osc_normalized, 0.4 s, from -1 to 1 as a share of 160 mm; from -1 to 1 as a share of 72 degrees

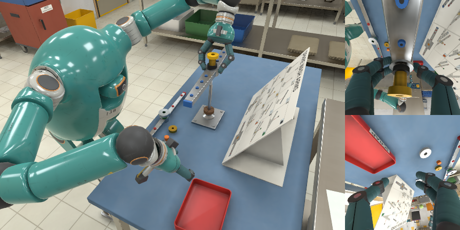R 538 -229 130, 14 55 -82, -91 39 11, 57, tips 0 -38 145, 12 36 146, -12 36 146. L 504 121 231, -2 -53 -85, 100 -3 0, 40, tips 0 28 145, 12 -29 146, -12 -28 146. Base. Camera 716 -601 663, -35 67 -66, 90 44 -4

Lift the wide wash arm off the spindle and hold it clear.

[0.000, 0.000, 0.000, 0.000, 0.000, 0.000, 0.08, 0.000, 0.000, 0.000, 0.000, 0.000, 0.000, 0.000, 0.000, 0.000, -0.163, 0.228, 0.173, 0.000, 0.000, 0.000, 0.61, 0.000, 0.000, 0.000, 0.000, 0.000, 0.000, 0.000, 0.000, 0.000, 0.000, 0.000, 0.000]
